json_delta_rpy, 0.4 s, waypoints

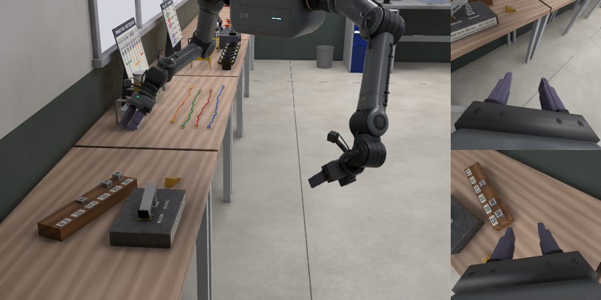R 379 -391 197, 63 -16 -76, -25 -97 0, 48. L 417 419 201, -26 -72 -64, -94 35 0, 56. Base. Camera 1760 1034 871, -76 -54 -37, -58 82 0

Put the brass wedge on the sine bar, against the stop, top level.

{"right": {"position": {"x": -0.5, "y": -0.9, "z": 0.3}, "rotation": {"roll": 0.0, "pitch": -0.1, "yaw": 0.0}}, "left": {"position": {"x": -0.3, "y": -1.0, "z": -0.4}, "rotation": {"roll": 0.0, "pitch": 0.1, "yaw": 0.0}}, "base": {"forward": -29.1, "left": 18.4, "turn_left": 10.5}}
